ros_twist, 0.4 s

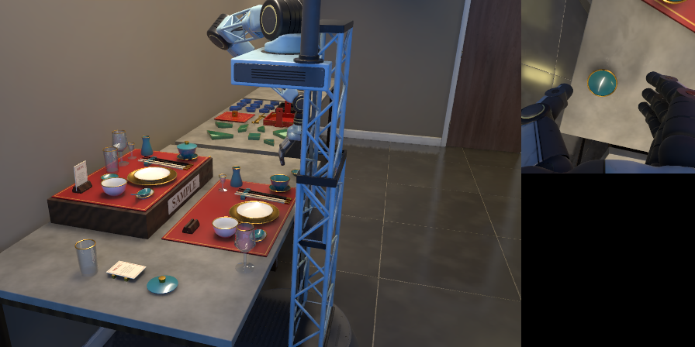R 88 -471 85, 2 2 -100, 94 33 3, 121, tips 0 -73 176, 30 71 178, 0 71 178, -30 70 178. Base. Camera -301 1576 826, 25 -90 -37, -96 -27 2

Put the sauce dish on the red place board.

twist: {linear: {x: 0.000, y: -0.003, z: -0.002}, angular: {x: 0.00, y: 0.00, z: 0.00}}
gripper: {position: 0.121}
thumb: {thumb_x: 0.000, thumb_y: 0.000, thumb_z: 0.000}
index: {index_x: 0.000, index_y: 0.000, index_z: 0.000}
middle: {middle_x: 0.000, middle_y: 0.000, middle_z: 0.000}
ring: {ring_x: 0.000, ring_y: 0.000, ring_z: 0.000}
cmd_vel: {linear: {x: 0.000, y: 0.000}, angular: {z: 0.000}}
